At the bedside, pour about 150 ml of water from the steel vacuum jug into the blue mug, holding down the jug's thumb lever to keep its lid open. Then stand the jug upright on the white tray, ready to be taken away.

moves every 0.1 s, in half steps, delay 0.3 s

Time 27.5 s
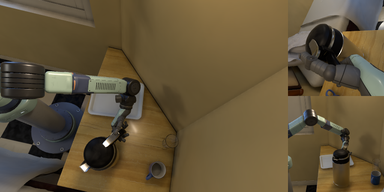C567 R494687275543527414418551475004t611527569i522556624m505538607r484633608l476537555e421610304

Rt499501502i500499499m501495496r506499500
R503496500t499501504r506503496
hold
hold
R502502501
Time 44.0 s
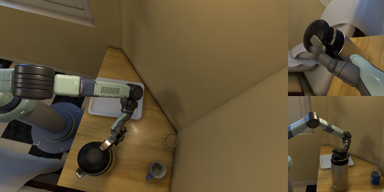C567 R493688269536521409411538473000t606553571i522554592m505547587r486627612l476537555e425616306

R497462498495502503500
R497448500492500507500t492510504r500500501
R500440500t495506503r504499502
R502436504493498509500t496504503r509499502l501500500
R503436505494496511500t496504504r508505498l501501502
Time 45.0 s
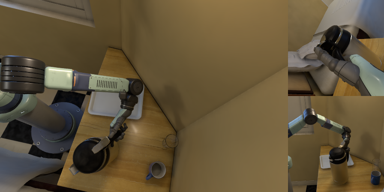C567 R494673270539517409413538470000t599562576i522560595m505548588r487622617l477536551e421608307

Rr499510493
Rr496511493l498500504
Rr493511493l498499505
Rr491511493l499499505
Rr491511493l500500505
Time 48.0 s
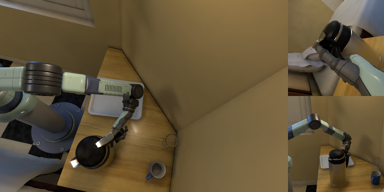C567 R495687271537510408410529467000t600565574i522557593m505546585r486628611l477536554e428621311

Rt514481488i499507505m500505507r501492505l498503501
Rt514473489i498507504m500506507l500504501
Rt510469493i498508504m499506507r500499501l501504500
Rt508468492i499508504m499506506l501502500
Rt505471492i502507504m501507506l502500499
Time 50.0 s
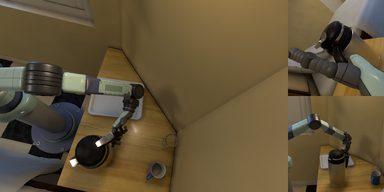C567 R494687271535512407409529469054t621512551i519577613m504584616r481622616l476539555e428621310

R487498495517516488500i501501502m500503502l500496498
R487498497515516487500i500503502m500503502l499496497
R486494499514516486500i499501502m500502502l498500499
R484494500515516484500t500501501i499498502m500501502l498502500
R483494502515514484500i500497502m500500502
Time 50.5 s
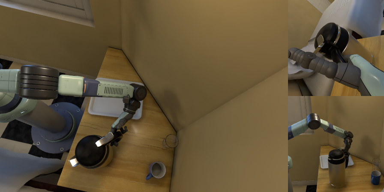C567 R492686270526519405410539482057t621512551i521579616m504589620r481622616l478535554e427619307

R479496514513512487500i500497502m500500502l500501501
R475498526509508492500i500499502m500501502l500501502
R470498538i500501502m500502502
R470500545i500502502m500503502l500501500
R470500545i500503502l500500499
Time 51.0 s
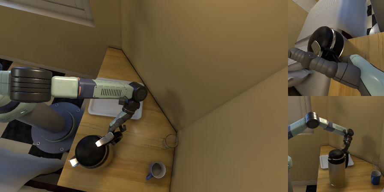C567 R487685271518526405414550497056t621513552i521577620m504590623r481622616l476537554e423614303

R474500540i500503502
R482500526i500503501
Ri500504501
Ri500504501
hold
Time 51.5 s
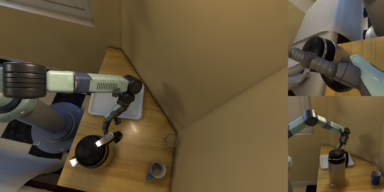C567 R482685280518527405414551498059t621513552i521581623m504593625r481622616l476537554e422610304

Ri500503501
Rt498511506i500499498m500494496r501491502l499500506
Rt484544521i502495484m501491486r505466498l495509524
Rt458571527i502494482r506460491l491529536
Rt446569521l495530529
Ri501503496
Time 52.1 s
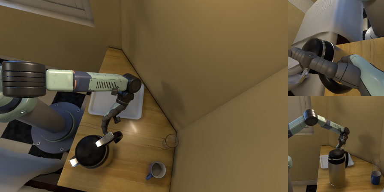C567 R481685281518527405414551498054t620518555i521585623m504590623r482617618l476537557e422610305

Ri500501498r500497497
Rr500498498l499504500
Rt497502500
hold
Rt503498500r500495503l499497502
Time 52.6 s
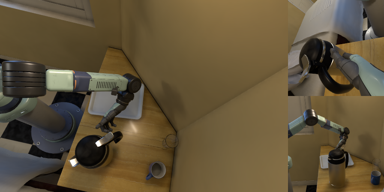C567 R481685281518527405414551498000t566594580i523581605m505584611r487579607l469567591e422610305

Rt507495497r501495503l498496502
Rt505496497r501498503l499492497
Rt509494497r500511502l500492497
Rt512491498r499511502l501493497
Rt514489499r499511502l502494496
Rt513489499r499511500l502494496
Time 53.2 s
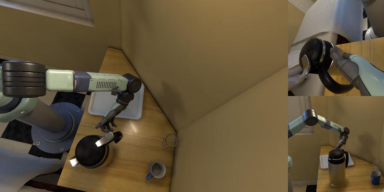C567 R481685281518527405414551498000t570591577i523580605m505584611r488575609l467563590e422610305

Rt512488498r499511500l502494496
Rt511488498r500510500l502495495
Rt510488497r500506501l502495495
Rt510487497r500505501l502495495
Rt510486497r500504501l501496495
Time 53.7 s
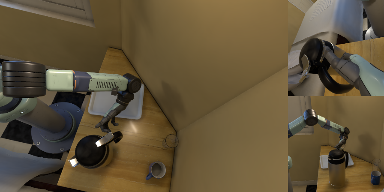C567 R481685281518527405414551498000t589576575i523580605m505584611r486594611l469553585e422610305

Rt509486496r500504501l501496495
Rt508486496r500504501l501496495
Rt507486495r500504501l501497494
R507500491t507485495r500504501l501497494
R516500477t507485495r500504501l502498494
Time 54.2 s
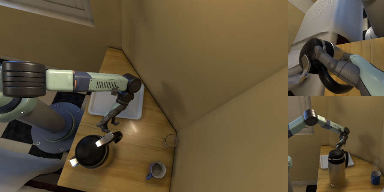C567 R481685281518527405414551498009t602558571i523580605m505584611r486602613l471547577e422610305

R526500464t506485494r499504500l502498494
R529498459t504489495r499504500l501499494
R531498458t502493497r499504500l501499494
R532498459r500504500l501499495
R533494468504500495500r500504500l501499496
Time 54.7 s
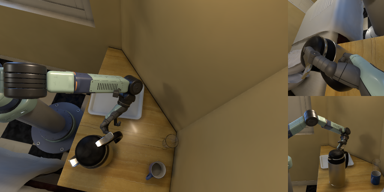C567 R484685277518527405414550498033t613534563i523580605m505584611r486609614l474542567e423612304

R533490480507500488500r500504500l501498496
R529488492512500481500r500504500l500498496
R522488502513498480500r500504500l501498497
R513490505510498485500r500504499l501498497
Rr500504499l501498497
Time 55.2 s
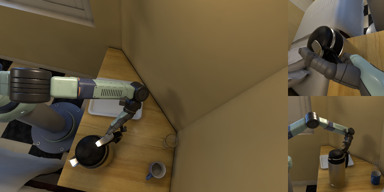C567 R491684270519529406416554500038t615530561i523580605m505584611r485616614l475540560e423615302

R502498501502500497500r500504499
Rr500504499
R500500500r500504499l500500499
Rr500504499
Rt495513505r500504499
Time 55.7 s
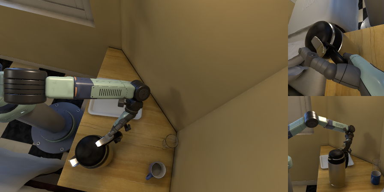C567 R493683270522532408420561502038t615529561i523581605m505584611r485622613l476537555e422612301

Rt492519508r499504499
Rt489522509r499504498
Rt484523508r499504498
Rt482522506r500504497
Rt481521505
Rt481520505r500502499
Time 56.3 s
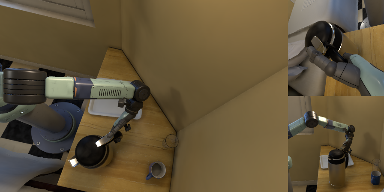C567 R493683270522533408420561503022t608546568i523581605m505584611r484629611l476537554e422613301

Rt482518505
Rt482517506
Rt482517506
Rt482517505
hold
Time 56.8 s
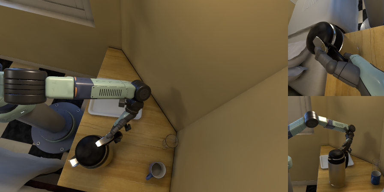C567 R493682270521533408420559503011t600558571i522583606m505584611r484634608l476537554e422613301

hold
R499514502496500499500
R499518502492500504500
R498524503491500508500
R497524500491500508500t484517502
R497526500491500508500t484517500
R497526500489500507500t483518499
R494528501489500507500t482518499
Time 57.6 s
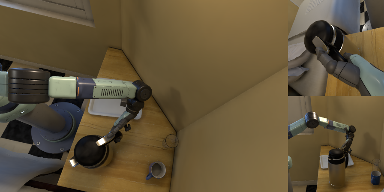C567 R493683270519531407416555501007t597561573i522582606m505584611r484634608l476537554e424616303

R493528499489500507500t482519499
R491528498488498506500t481519499
R491528498488498506500
R491526498488498506500t480519500
R492526497489500504500t479519501
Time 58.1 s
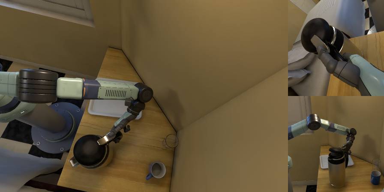C567 R493686270516528405411545498004t597563570i523581605m505584611r484634608l476537554e427621305

R492522497
hold
Rt478518502r502501499
Rt478518503r503502498
hold
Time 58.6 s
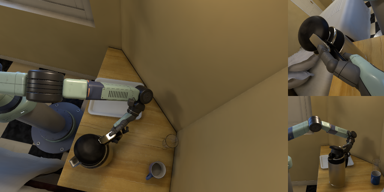C567 R492688269514525404407537496003t598564569i523581605m505584611r483633609l476537554e429625307

Rt478517504r504503497
Rr504504497
Rt478517504r505504497
R495514496494498495500
R492516497491498498500
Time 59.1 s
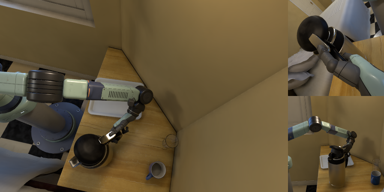C567 R491688269513524404407538497003t598564569i523581605m505584611r484633608l476537554e429625307

R492516494490496503500e503500512
R489516491489496504500r499500500e504498518
Rr500501499e504498518
Rt479517502
Rr505503498
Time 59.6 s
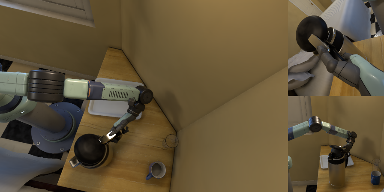C567 R491688270513523404407537496004t597564571i523581605m505584611r484633608l476537554e429625308

R495516493491496498500t479517502r507504497
Rr509505496
hold
hold
Ri500495503m499495503r503502499
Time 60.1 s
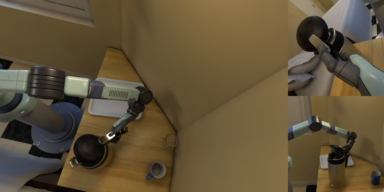C567 R491688269512523403406535496002t596565571i523581605m505584611r481632609l476537554e430625310

Rt479517502i501495503m498495503r505503498
Rt478518502i501491497m499493501r507504497
Ri501491497m500490496r509505496
Ri500491496m501490496r509506495
R494514495i500492496m501490496r509506494
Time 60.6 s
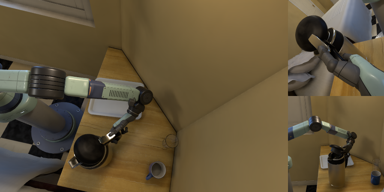C567 R491688269512523403406535496000t596566572i523576608m504580614r482632609l476537554e430625310

Ri499492495m501491495r509504495
Rt478518502i499492495m500491495
Ri499493495m500492494r509504495
Ri500493495m500492494
hold
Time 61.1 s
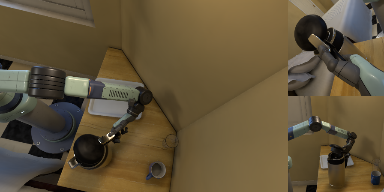C567 R491689269512522403406535496000t596566571i523564601m505567608r483633608l476537554e430625310

hold
Ri499494494m500493493r501496504
hold
R496506492i498495496m500494493r500496504
R488496486496498492500t477521500i498497498m500495493r501496504
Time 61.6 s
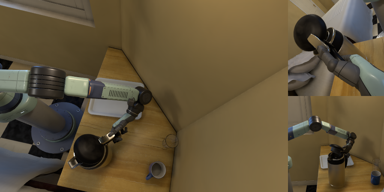C567 R490689269513522403406535495000t597565572i524558595m505556600r484632607l476537554e430625310

R479486481500498487500t477521499m500495493r504497504
R468476472505498481500t478521498i500498499m501496493r509498503
R461468469507498478500
R455464467510498475500t478519501m500496493r507505495
R452462467508500473500m500496493r509505495
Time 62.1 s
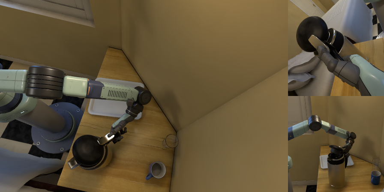C567 R489688268513523403407536496000t597565572i522555593m505548590r480629611l476537554e428622309

R450462466511500473500t478518503
R450462466513500474500r509506494
R450462463513500474500r509508493
R452460465513500477500r509511491
R450456466513500477500
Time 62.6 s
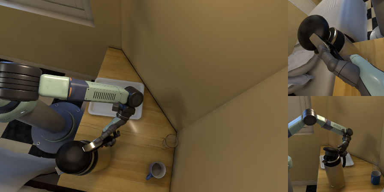C567 R480681262516528405413549500000t597566571i523556593m505547586r481630611l476537554e418606301

R453448469514500478500
R466434481513500480500r504503498
R485420490514500483500t479517502r507503498
R508416509511494489500t479516502r509504498
R528426522511488496500t479516502r509505497
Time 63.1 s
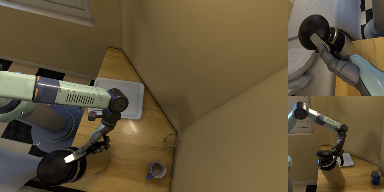C567 R469673254523535409425566506000t596568571i523557594m505548587r480632609l476537554e398588294

R544442535508482503500t478516502r509507495
R550456540506478505500t478517503r509510491
R553464539502476504500
R553468542503476502500
R555472540503476502500
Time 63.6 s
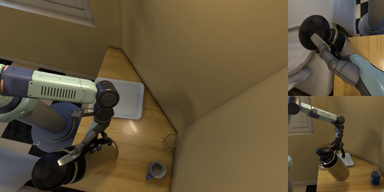C567 R474659257533539414431572506000t595569571i523557594m505548587r479630611l476537554e392582295

R555478540503476502500
R552484541503474502500
R552486538503474502500
R550486540504474501500
R552486541504476501500
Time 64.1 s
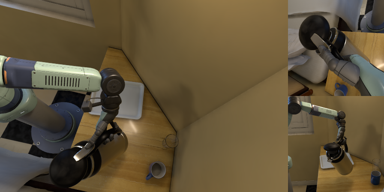C567 R486654266549540422433574496000t595569572i523558594m505548587r479632609l476537554e394582297

R552488541504476501500
R550490540502476501500
R549492538502476501500
R550490540502476501500
R550488540503476502500
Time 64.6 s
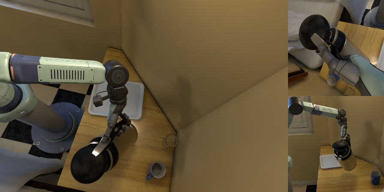C567 R498653275563540434437577486000t595569572i523558594m505548587r480632609l476537554e396584298

R549488538504474501500
R547488537504474501500
R547488537503474500500
R549486538502476501500
R547484537502476501500
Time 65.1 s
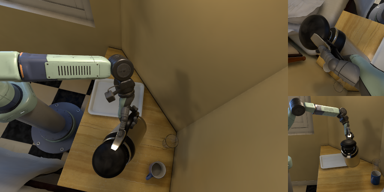C567 R509652283574539445442578477000t595569572i523558594m505549587r480632608l476537554e399586298

R547484537502476501500
R547482537503476500500
R548480535503476500500
R548480535503476500500
R547482534503474500500
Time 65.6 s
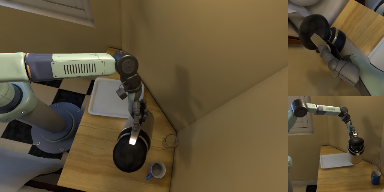C567 R521651292585538463450581469000t595569572i523558594m505549587r480633608l476537554e403590298

R544482535501474498500
R544482532500476500500
R539484531500478500500
R535484527502482501500
R527486521502486501500
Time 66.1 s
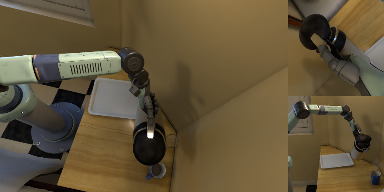C567 R532648300591535480459583463000t595569573i523558594m505549588r480633608l476537554e407594298

R514488514
R505490507499496502500
hold
hold
hold
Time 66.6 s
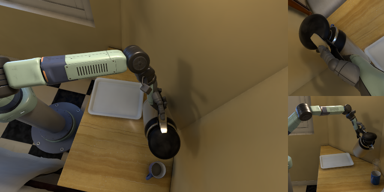C567 R539646306594534491465585460000t595569573i523558594m505549588r480633608l476537554e410597298

R497492500496500505500
hold
R499496492499498504500
R500502477506498502500
R502508461513496500500
